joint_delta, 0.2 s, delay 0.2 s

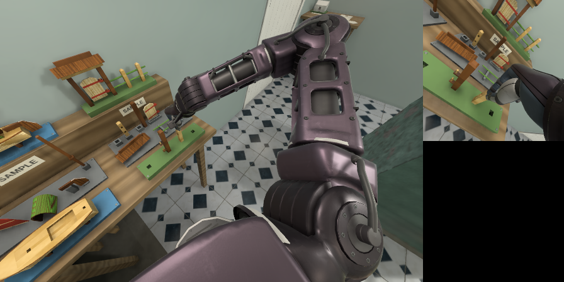R joints 115 48 -123 127 57 -52 75, 467 -103 903, 1 1 -100, 95 31 2, 0, tips 11 31 105, 15 39 104, 6 36 59, -8 34 52, -18 34 47. Torso joints 574. Base. Camera 110 -39 1285, 51 -30 -81, -51 -86 0

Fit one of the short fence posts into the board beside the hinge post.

R501502500500510496494500t502508498i501496499m500500500r500500500l500500500 T499 B500500500
